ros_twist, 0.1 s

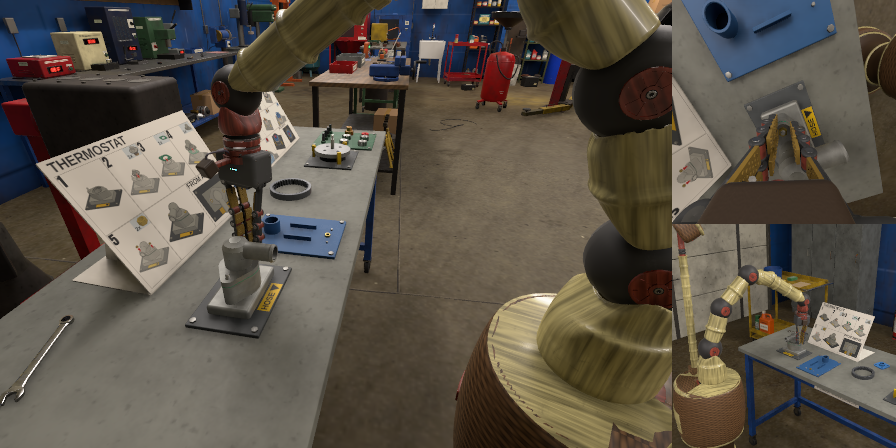R 633 112 942, -3 8 -100, -100 -3 3, 19. Camera 172 528 1325, 46 -73 -50, -85 -53 0

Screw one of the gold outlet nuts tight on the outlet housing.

twist: {linear: {x: 0.010, y: 0.072, z: -0.003}, angular: {x: 0.00, y: 0.00, z: 0.00}}
gripper: {position: 0.019}
